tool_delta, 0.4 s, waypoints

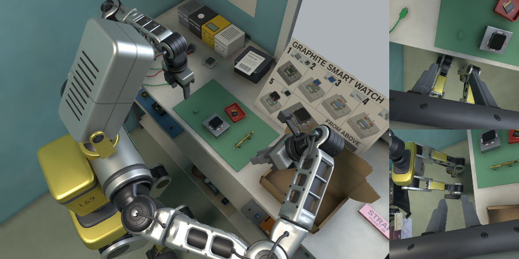R 140 768 351, -58 79 20, 64 30 70, 26. L -92 832 645, 0 100 -1, 66 0 -75, 58. Base. Camera 1017, -4 86 50, 100 5 0

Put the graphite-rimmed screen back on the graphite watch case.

done
